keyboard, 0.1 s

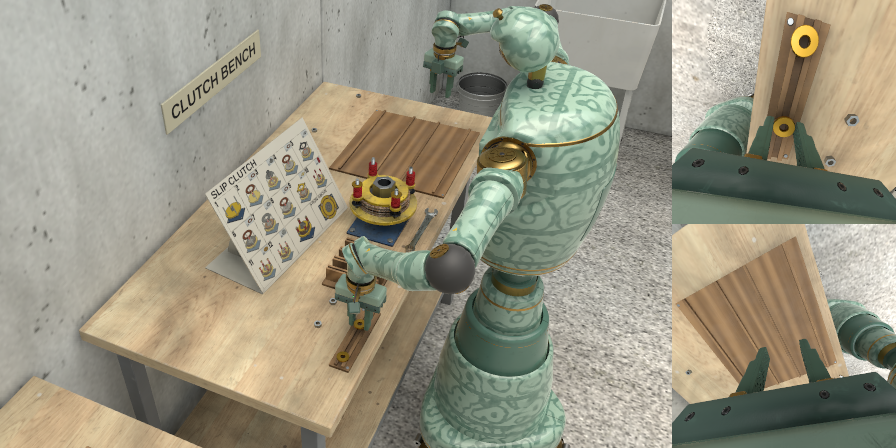R 317 1057 1946, 0 100 0, 81 0 -58, 43. L 50 1244 1156, 0 100 0, -91 0 42, 29. Base. Camera 1273, 0 63 78, 100 1 0

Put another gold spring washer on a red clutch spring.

L> d1 r17 w6 x10
